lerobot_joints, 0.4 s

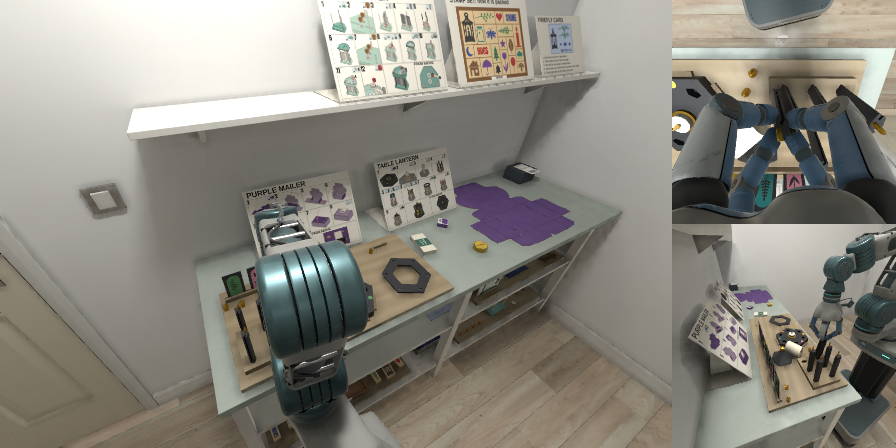R joints 4 16 -22 140 0 62 -52, 421 -79 165, 0 0 -100, 84 55 0, 16, tips 0 -22 155, 16 0 153, 0 13 152, -15 0 154. Torso joints 582. Base. Camera 8 107 750, 63 -52 -58, -64 -77 0
{"j1.pos": 3.8, "j2.pos": 16.1, "j3.pos": -21.5, "j4.pos": 139.7, "j5.pos": -0.5, "j6.pos": 61.8, "j7.pos": -52.4, "grip.pos": 10, "thumb_x.pos": 0.0, "thumb_y.pos": -21.6, "thumb_z.pos": 154.8, "index_x.pos": 15.8, "index_y.pos": 0.0, "index_z.pos": 152.9, "middle_x.pos": 0.0, "middle_y.pos": 13.0, "middle_z.pos": 151.9, "ring_x.pos": -15.0, "ring_y.pos": 0.0, "ring_z.pos": 154.3, "t1.pos": 581.8, "forward.pos": 0.0, "left.pos": 0.0, "turn_left.pos": 0.0}

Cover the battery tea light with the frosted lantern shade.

{"j1.pos": 5.9, "j2.pos": 16.0, "j3.pos": -23.1, "j4.pos": 136.3, "j5.pos": 0.0, "j6.pos": 66.7, "j7.pos": -55.0, "grip.pos": 0, "thumb_x.pos": 0.0, "thumb_y.pos": -15.4, "thumb_z.pos": 152.7, "index_x.pos": 4.2, "index_y.pos": 0.0, "index_z.pos": 147.4, "middle_x.pos": 0.0, "middle_y.pos": 5.7, "middle_z.pos": 148.9, "ring_x.pos": -6.1, "ring_y.pos": 0.0, "ring_z.pos": 149.9, "t1.pos": 582.5, "forward.pos": 0.1, "left.pos": 0.0, "turn_left.pos": 0.0}
